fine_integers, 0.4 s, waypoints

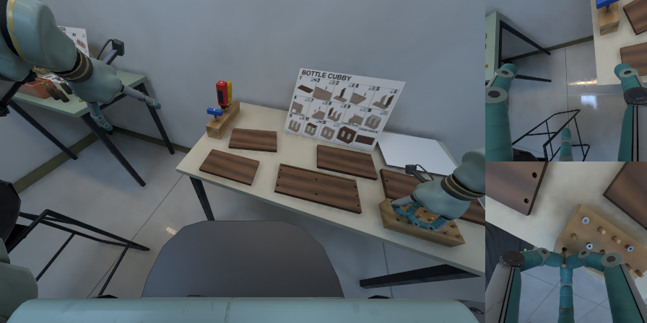R 296 -488 77, 0 0 -100, -32 -95 0, 2, tips 0 -13 132, 6 4 132, -5 4 133. L 523 327 314, 60 11 -80, 3 -99 -11, 142, tips 0 82 147, 71 -41 147, -71 -41 147. Base. Head 0 49. Camera 102 -1 547, 66 0 -75, 0 -100 0
29619,-48807,7659,30994,-5036,27,193,0,-1306,13179,624,406,13228,-530,356,13257,52296,32744,31368,-28744,36,-9564,14210,0,8201,14657,7108,-4104,14653,-7108,-4105,14653,0,0,0,14,8515

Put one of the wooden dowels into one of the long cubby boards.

40584,-36672,7567,31434,-640,-74,1852,0,793,11376,-1875,-1193,10127,1870,-1143,10057,52337,32779,31333,-28753,33,-9564,14210,0,8202,14656,7110,-4105,14653,-7108,-4105,14653,0,1,0,21,8514
